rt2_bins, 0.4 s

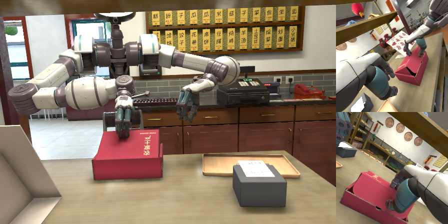R 687 10 126, 35 -6 -93, 92 -18 36, 44, tips 22 29 153, 29 91 154, 5 94 154. L 707 250 180, 20 -27 -94, -57 75 -34, 30, tips 21 -33 153, 30 -83 155, 6 -83 154. Base. Camera 1620 2 386, -96 18 -19, 19 98 -4

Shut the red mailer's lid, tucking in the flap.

0 124 128 121 138 181 130 195 128 128 128 128 128 128 128 129 128 124 127 124 128 129 128 190 128 128 128 128 128 128 128 128 128 128 128 128
